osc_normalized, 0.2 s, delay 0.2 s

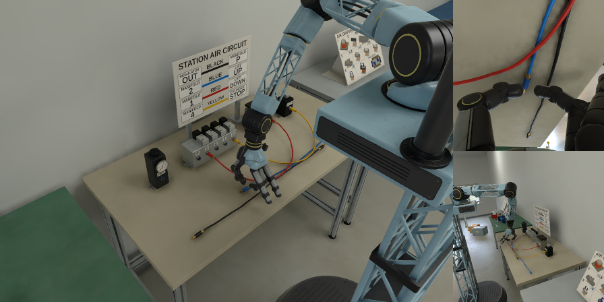R 493 123 29, -6 17 -98, -99 -14 3, 18, tips 0 -21 157, 30 125 157, 0 20 160, -30 125 157. Base. Camera -213 828 1008, 59 -50 -63, -65 -76 0

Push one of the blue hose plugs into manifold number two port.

[-0.001, 0.002, -0.032, 0.000, 0.000, 0.000, 0.76, 0.000, 0.000, 0.000, 0.000, 0.000, 0.000, 0.000, 0.000, 0.000, 0.000, 0.000, 0.000, 0.000, 0.000, 0.000]
